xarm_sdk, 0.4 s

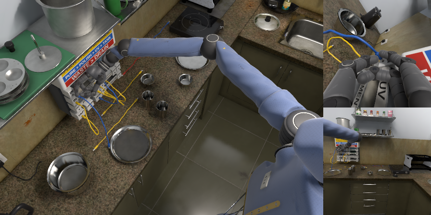R 1075 -317 338, 43 80 -43, 65 6 76, 0, tips 0 -7 170, 15 13 176, -15 -26 119. Base. Camera 414 370 1502, 17 -53 -83, -95 -30 0
arm.set_servo_cartesian([1075.0, -317.3, 337.6, 119.4, -29.8, 136.3])
arm.set_gripper_position(0)
arm.move_thumb(0.0, -7.3, 169.9)
arm.move_index(15.2, 13.5, 176.2)
arm.move_middle(-15.2, -25.7, 118.9)
base.move(0.0, 0.0, 0.0)

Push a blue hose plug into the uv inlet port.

arm.set_servo_cartesian([1080.0, -316.1, 335.4, 119.6, -29.8, 136.1])
arm.move_thumb(0.0, 12.4, 156.4)
arm.move_index(15.2, -9.1, 166.1)
arm.move_middle(-15.2, -25.3, 119.5)
base.move(0.1, 0.0, 0.0)
